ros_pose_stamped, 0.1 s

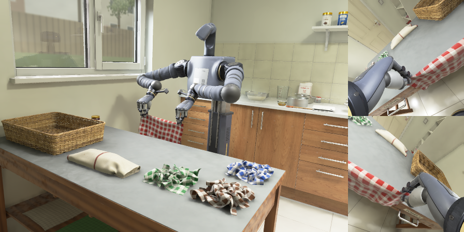R 452 -152 118, 15 4 -99, 96 24 15, 0, tips 14 36 125, 24 48 125, 6 48 126, -10 43 56, -22 42 51. L 387 110 118, 9 2 -100, -98 -17 -10, 0, tips 15 -38 125, 25 -49 125, 7 -52 127, -10 -43 56, -22 -42 51. Base. Camera 1388 1188 463, -65 -73 -21, -75 66 4
right_pose: {position: {x: 0.4525, y: -0.1516, z: 0.1183}, orientation: {x: 0.612, y: 0.787, z: 0.060, w: 0.048}}
right_gripper: {position: 0.0000}
right_thumb: {thumb_x: 0.0138, thumb_y: 0.0357, thumb_z: 0.1245}
right_index: {index_x: 0.0241, index_y: 0.0475, index_z: 0.1248}
right_middle: {middle_x: 0.0063, middle_y: 0.0481, middle_z: 0.1261}
right_ring: {ring_x: -0.0101, ring_y: 0.0433, ring_z: 0.0558}
right_little: {little_x: -0.0218, little_y: 0.0416, little_z: 0.0512}
left_pose: {position: {x: 0.3870, y: 0.1097, z: 0.1178}, orientation: {x: -0.765, y: 0.642, z: -0.030, w: 0.038}}
left_gripper: {position: 0.0000}
left_thumb: {thumb_x: 0.0146, thumb_y: -0.0378, thumb_z: 0.1253}
left_index: {index_x: 0.0250, index_y: -0.0486, index_z: 0.1252}
left_middle: {middle_x: 0.0067, middle_y: -0.0518, middle_z: 0.1269}
left_ring: {ring_x: -0.0102, ring_y: -0.0433, ring_z: 0.0558}
left_little: {little_x: -0.0220, little_y: -0.0421, little_z: 0.0507}
base: {forward: 0.0000, left: 0.0000, turn_left: 0.000}

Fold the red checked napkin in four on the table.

right_pose: {position: {x: 0.4528, y: -0.1516, z: 0.0942}, orientation: {x: 0.612, y: 0.787, z: 0.064, w: 0.053}}
right_thumb: {thumb_x: 0.0202, thumb_y: 0.0748, thumb_z: 0.1031}
right_index: {index_x: 0.0168, index_y: 0.0290, index_z: 0.1150}
right_middle: {middle_x: 0.0033, middle_y: 0.0284, middle_z: 0.1121}
right_ring: {ring_x: -0.0102, ring_y: 0.0430, ring_z: 0.0557}
right_little: {little_x: -0.0212, little_y: 0.0408, little_z: 0.0514}
left_pose: {position: {x: 0.3861, y: 0.1096, z: 0.0938}, orientation: {x: -0.762, y: 0.645, z: -0.039, w: 0.046}}
left_thumb: {thumb_x: 0.0208, thumb_y: -0.0803, thumb_z: 0.1020}
left_index: {index_x: 0.0170, index_y: -0.0298, index_z: 0.1159}
left_middle: {middle_x: 0.0038, middle_y: -0.0301, middle_z: 0.1132}
left_ring: {ring_x: -0.0104, ring_y: -0.0430, ring_z: 0.0554}
left_little: {little_x: -0.0216, little_y: -0.0421, little_z: 0.0507}
base: {forward: -0.0001, left: 0.0000, turn_left: 0.000}
